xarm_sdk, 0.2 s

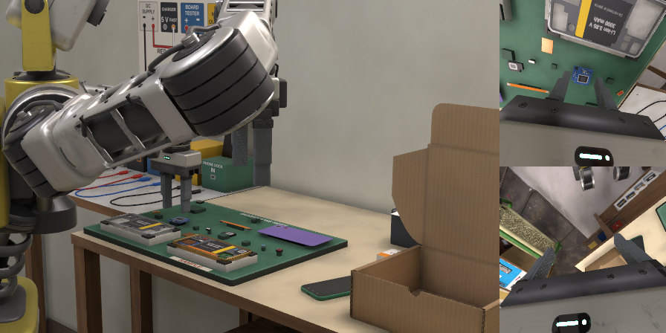R 301 -190 288, 0 0 -100, 0 100 0, 110. L 303 496 57, -1 0 -100, -56 83 0, 46. Base. Camera 50 -1222 521, 23 95 -21, 97 -23 0
right.set_servo_cartesian([300.6, -190.0, 288.0, 180.0, 0.0, 180.0])
right.set_gripper_position(850)
left.set_servo_cartesian([303.5, 496.4, 56.5, 179.8, -0.3, -145.7])
left.set_gripper_position(358)
base.move(0.0, 0.0, 0.0)

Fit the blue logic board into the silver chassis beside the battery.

right.set_servo_cartesian([300.3, -190.0, 288.0, 180.0, 0.0, 180.0])
left.set_servo_cartesian([309.0, 500.0, 52.2, 180.1, 0.1, -145.3])
base.move(-0.1, 0.0, 0.0)
